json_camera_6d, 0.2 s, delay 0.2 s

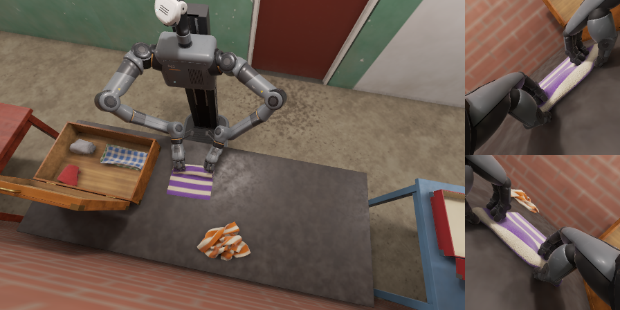R -292 58 1287, 1 69 73, 7 72 -69, 27, tips 17 25 124, 26 69 125, 6 68 124, -15 69 121. L -139 69 1288, -17 69 70, 33 -63 70, 24, tips 17 -27 123, 25 -66 125, 6 -68 124, -15 -69 121. Base. Camera 1999, 3 -39 -92
{"right": {"position": [-0.292, 0.058, 1.287], "rotation": [0.997, -0.058, 0.043, 0.072, 0.723, -0.687], "gripper": 0.027, "thumb": [0.017, 0.025, 0.124], "index": [0.026, 0.069, 0.125], "middle": [0.006, 0.068, 0.124], "ring": [-0.015, 0.069, 0.121]}, "left": {"position": [-0.139, 0.069, 1.288], "rotation": [-0.930, -0.347, 0.120, 0.326, -0.632, 0.703], "gripper": 0.024, "thumb": [0.017, -0.027, 0.123], "index": [0.025, -0.066, 0.125], "middle": [0.006, -0.068, 0.124], "ring": [-0.015, -0.069, 0.121]}, "base": [0.000, 0.000, 0.000]}

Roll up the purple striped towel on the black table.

{"right": {"position": [-0.292, 0.065, 1.288], "rotation": [0.997, -0.057, 0.044, 0.071, 0.729, -0.681], "gripper": 0.005, "thumb": [0.017, 0.031, 0.124], "index": [0.024, 0.060, 0.125], "middle": [0.006, 0.061, 0.124], "ring": [-0.014, 0.062, 0.121]}, "left": {"position": [-0.141, 0.077, 1.287], "rotation": [-0.934, -0.338, 0.119, 0.317, -0.622, 0.716], "gripper": 0.012, "thumb": [0.017, -0.031, 0.123], "index": [0.024, -0.058, 0.124], "middle": [0.006, -0.060, 0.124], "ring": [-0.014, -0.061, 0.121]}, "base": [0.000, 0.000, 0.000]}
